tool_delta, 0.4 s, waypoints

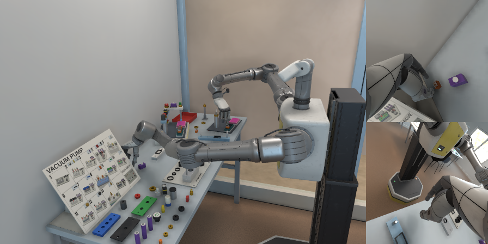R 221 650 1634, 0 100 0, 31 0 -95, 18, tips 15 26 134, 16 75 136, 7 47 80, -11 43 71. L -323 749 1355, -12 97 -20, 85 0 -53, 18, tips 15 -26 134, 16 -75 135, 6 -47 80, -11 -43 71. Base. Camera 1583, -2 36 93, 100 5 0

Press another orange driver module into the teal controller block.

R500500500500500500499t500499499i500500500m500500500r500500500 L501500510500499501499t500500500i500500500m500500500r500500500 B500500500
